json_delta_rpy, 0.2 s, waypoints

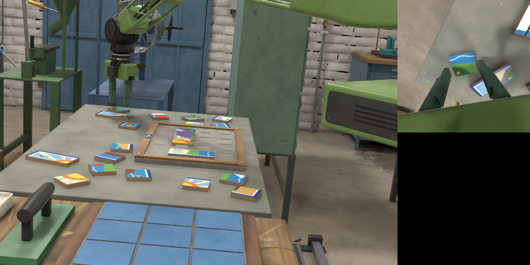R 1166 41 17, 0 0 -100, -99 -17 0, 59. Base. Camera -442 1034 391, 74 -63 -24, -63 -77 8

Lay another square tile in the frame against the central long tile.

{"arm": {"position": {"x": 0.2, "y": -0.4, "z": -7.1}, "rotation": {"roll": 0.0, "pitch": 0.0, "yaw": -0.5}, "grip": 0.66}, "base": {"forward": 0.1, "left": 0.1, "turn_left": 0.0}}
